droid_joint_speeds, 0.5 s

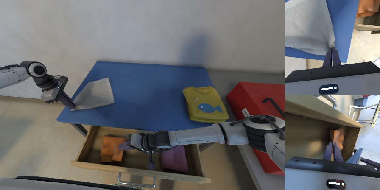R joints 60 19 -114 97 -134 16 -80, 307 134 704, 0 74 -67, 1 67 74, 8. L joints 74 69 -89 83 92 -72 -63, 469 445 808, 3 -10 -99, -97 -25 0, 5. Torso joints 352. Base. Head 6 49. Camera 148 8 1319, 66 7 -75, 10 -99 0

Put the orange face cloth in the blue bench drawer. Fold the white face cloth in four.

[-0.01, 0.01, -0.02, -0.01, 0.00, -0.03, -0.01, 0.97, 0.00, 0.00, 0.00, 0.00, 0.00, 0.00, 0.00, 0.95, 0.000, 0.000, 0.000, 0.000, 0.00, 0.00]
